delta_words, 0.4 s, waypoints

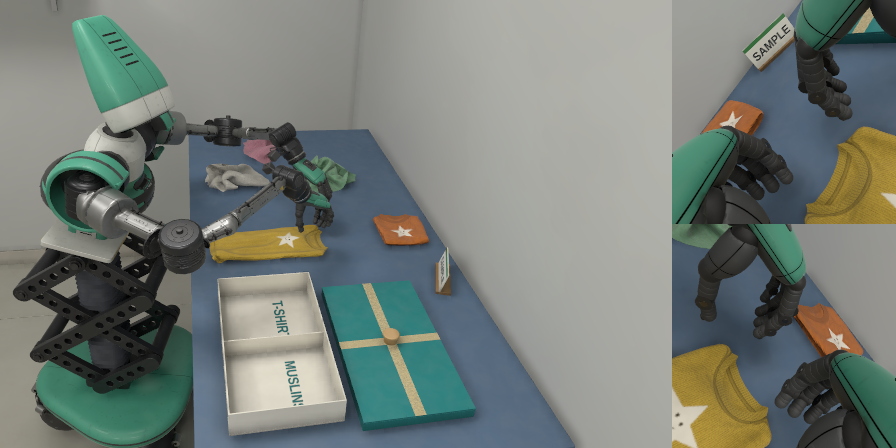R -16 882 1433, -3 100 5, 71 -1 70, 43, tips 15 18 125, 21 76 125, 4 76 126, -13 77 121, -28 79 109. L -17 888 1557, -1 100 -5, -94 1 34, 44, tips 15 -17 124, 21 -76 125, 4 -77 125, -13 -77 122, -27 -79 110. Base. Camera 990, 4 52 85, 100 -7 0

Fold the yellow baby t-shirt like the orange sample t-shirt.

R right 21 down 68 away 18 cw 2 open 1t499499500i500500500m500500500r500500500l500500500 L right 2 down 67 near 8 ccw 1 open 1t500500500i500500500m500500500r500500500l500500500 B500500500
